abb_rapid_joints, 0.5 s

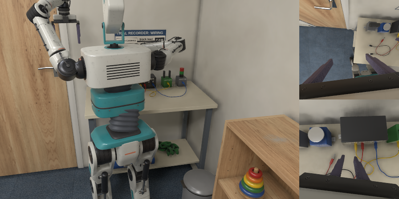R joints 104 57 -109 112 79 -78 81, 482 -296 110, 24 -12 -96, -42 -91 1, 36. L joints 145 18 -128 65 -39 101 -147, 483 174 421, 0 0 -100, 0 -100 0, 128. Torso joints 386. Base. Camera -1088 358 701, 82 -40 -41, -43 -90 2
T_ROB_R: MoveAbsJ [104.1,57.3,-109.2,112.5,78.8,-78.1,81.2], vmax, fine, tool0;
T_ROB_R: g_MoveTo 35.5;
T_ROB_L: MoveAbsJ [144.7,18.4,-128.2,64.6,-38.7,101.0,-146.7], vmax, fine, tool0;
T_ROB_L: g_MoveTo 128.0;
Set_torso [385.5];
Set_base [0.0,0.0,0.0];

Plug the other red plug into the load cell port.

T_ROB_R: MoveAbsJ [99.2,38.6,-108.7,107.1,78.8,-80.7,110.3], vmax, fine, tool0;
T_ROB_L: MoveAbsJ [144.8,18.2,-128.2,64.4,-38.6,101.2,-146.7], vmax, fine, tool0;
Set_torso [384.1];
